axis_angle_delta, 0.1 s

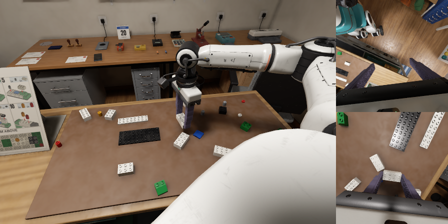R 412 -399 924, 0 -1 -100, 93 -36 0, 62. L 332 376 1275, 0 0 -100, 0 100 0, 128. Base. Head -43 43. Camera 131 -56 1372, 54 -50 -68, -68 -73 0

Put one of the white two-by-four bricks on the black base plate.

right position: 2.3 4.6 -0.1; rotation: 0.04 -0.03 -1.00 6.1; gripper: 5.2
left position: 0.0 0.0 0.0
